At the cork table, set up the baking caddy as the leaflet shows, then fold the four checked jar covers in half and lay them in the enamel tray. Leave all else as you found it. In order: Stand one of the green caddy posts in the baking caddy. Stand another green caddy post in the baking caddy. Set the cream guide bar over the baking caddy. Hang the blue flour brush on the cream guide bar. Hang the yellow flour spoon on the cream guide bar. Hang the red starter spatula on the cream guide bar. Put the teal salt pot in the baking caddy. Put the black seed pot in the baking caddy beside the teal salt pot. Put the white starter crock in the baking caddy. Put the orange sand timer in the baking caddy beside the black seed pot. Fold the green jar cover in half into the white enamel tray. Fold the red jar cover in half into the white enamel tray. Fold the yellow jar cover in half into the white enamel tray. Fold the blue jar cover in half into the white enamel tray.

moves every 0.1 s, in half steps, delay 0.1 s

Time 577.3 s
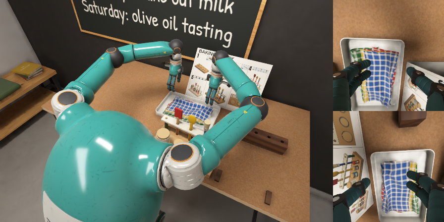C546 R563670443502600505453505412088t500447646i512552647m488552647e577621368 L512671471502600504547495588086t500552646i512449648m488449648e437619453

R513478477t500479500i500522500m500522500 L474478500t500520500i500478499m500478499
R514476476i500514499m500513499 L473478501t500512500i500485499m500485499
R514476476t500495499 L473478501t500505500
R514478476 L473476501t500504499m500498500
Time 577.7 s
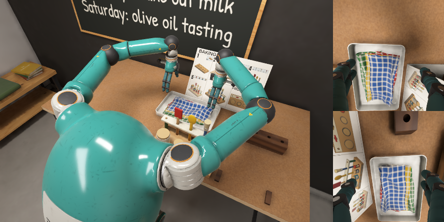C546 R566665438502600505453505412126t500426646i512573647m488573647e580618363 L506666471502600505547495588126t500573646i512426647m488426646e432617455

R512478476m500501500 L473476501t500502499
R512476476t500499500e511482479 L473476501t500501500
R514476476e512482476 L473478501
R514478476 L474478500
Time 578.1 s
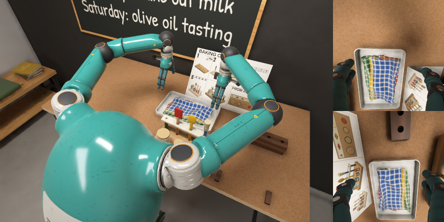C546 R568660433502600505453505412126t500425645i512574646m488574647e583615358 L500661471502600505547495588126t500575645i512426647m488426646e426615456

R514478476 L473478498
R514476476 L473476501
R513476475 L473478501
R512478476 L474478500
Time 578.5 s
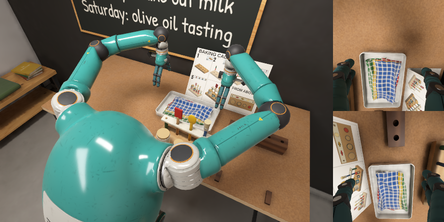C546 R571655427502600505453505412126t500425645i512574646m488574647e585613353 L495656471503600505547495588126t500575646i512426647m488426646e420612456

R513478477 L472478499
R514478476 L473478501
R513478475 L473478501
R513476475 L474476500
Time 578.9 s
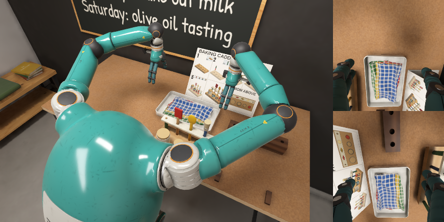C546 R574650422502600505453505412126t500425645i512574646m488574647e587611348 L489651471502600505547495588126t500575646i512426647m488426646e415610456

R513476477 L474476500
R511478479 L474478500
R511482481 L478482502
R507488487 L486488501
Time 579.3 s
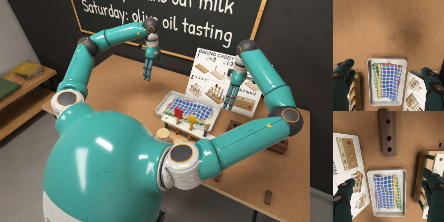C546 R577645417502600505453505412126t500425645i512574646m488574647e588609344 L483647471503600505547495588126t500575646i512426647m488426646e410608456

R505494494 L493494501
L497498500
hold
R500500500
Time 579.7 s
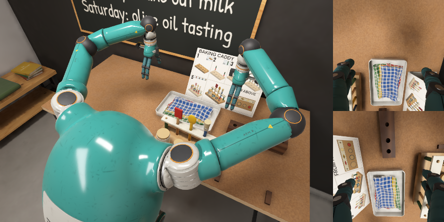C546 R577645416502600505453505412126t500425645i512574646m488574647e588609343 L482646471502600504547495588126t500575646i512426647m488426646e410608456

hold
hold
hold
hold
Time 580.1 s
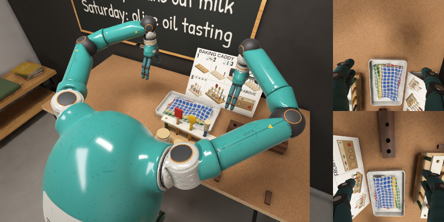C546 R577645416502600505453505412126t500425645i512574646m488574647e588609343 L482646471502600504547495588126t500575646i512426647m488426646e410608456

hold
hold
hold
hold
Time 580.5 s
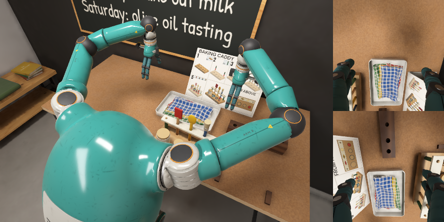C546 R577645416502600505453505412126t500425645i512574646m488574647e588609343 L482646471502600504547495588126t500575646i512426647m488426646e410608456

done
